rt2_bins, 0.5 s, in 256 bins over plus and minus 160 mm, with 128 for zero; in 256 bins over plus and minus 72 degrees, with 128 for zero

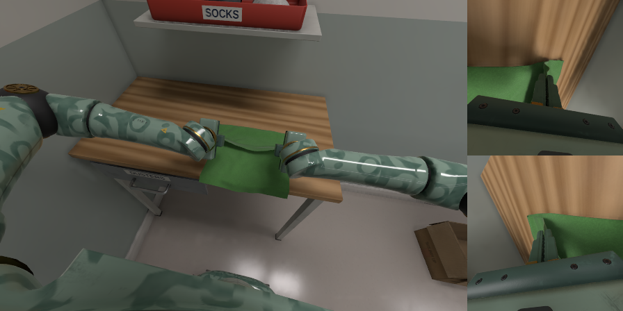R 545 -82 845, 71 1 -71, -71 0 -71, 2. L 545 153 845, 70 0 -71, 71 0 70, 2. Base. Head 11 54. Camera 163 15 1300, 57 12 -81, 20 -98 0

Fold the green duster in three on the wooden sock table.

0 124 128 120 128 128 128 247 125 128 120 128 128 128 247 128 128 128 128 128
